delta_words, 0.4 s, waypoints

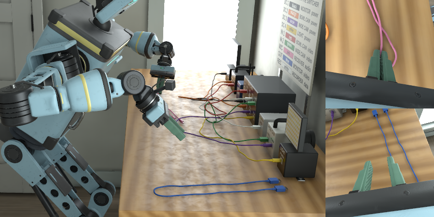R 71 526 1301, 71 71 3, 3 0 -100, 30. L 8 662 2146, -15 81 -57, -97 0 26, 3. Base. Camera 679, 1 33 94, 100 -4 0

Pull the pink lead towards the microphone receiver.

R right 0 L left 6 down 2 away 46 tipaway 2 ccw 3 close 3 B500500500
